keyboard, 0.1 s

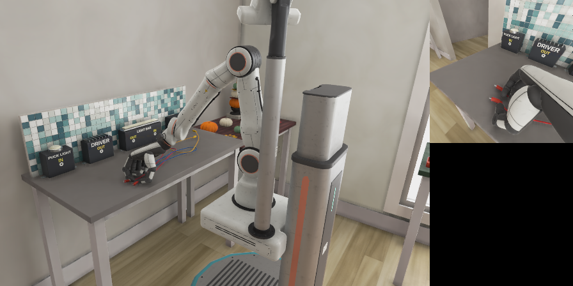R -317 616 1161, -16 90 -41, -94 0 35, 8, tips 25 45 154, 25 88 156, 9 61 105, -14 57 94, -30 56 84. Base. Camera 615, 1 35 94, 100 -2 0

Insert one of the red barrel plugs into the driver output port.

-
